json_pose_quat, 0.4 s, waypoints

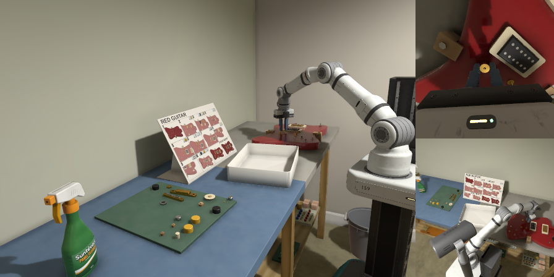R -214 -630 70, 0 0 -100, -82 57 0, 20. Base. Camera 1305 256 501, -67 -69 -26, -70 71 -5
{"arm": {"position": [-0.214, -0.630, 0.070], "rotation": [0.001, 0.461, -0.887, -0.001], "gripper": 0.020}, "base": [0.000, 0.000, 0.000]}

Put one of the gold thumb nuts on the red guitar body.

{"arm": {"position": [-0.215, -0.630, 0.063], "rotation": [0.000, 0.322, -0.947, -0.001], "gripper": 0.014}}
